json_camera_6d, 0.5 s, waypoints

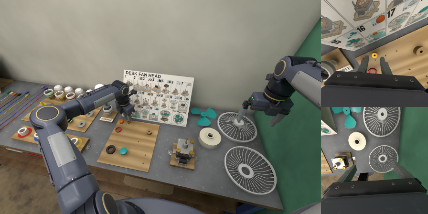R 371 53 547, 0 70 71, 98 14 -14, 110. L -200 64 856, 0 70 71, 75 47 -47, 34. Base. Camera 711, 0 -70 -71
{"right": {"position": [0.371, 0.053, 0.547], "rotation": [0.203, -0.697, 0.687, 0.979, 0.144, -0.143], "gripper": 0.110}, "left": {"position": [-0.200, 0.064, 0.856], "rotation": [0.665, -0.534, 0.522, 0.747, 0.472, -0.468], "gripper": 0.034}, "base": [0.000, 0.000, 0.000]}

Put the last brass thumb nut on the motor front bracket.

{"right": {"position": [0.371, 0.053, 0.547], "rotation": [0.204, -0.698, 0.686, 0.979, 0.145, -0.143], "gripper": 0.110}, "left": {"position": [-0.199, 0.087, 0.878], "rotation": [0.667, -0.534, 0.520, 0.745, 0.474, -0.469], "gripper": 0.034}, "base": [0.000, 0.000, 0.000]}
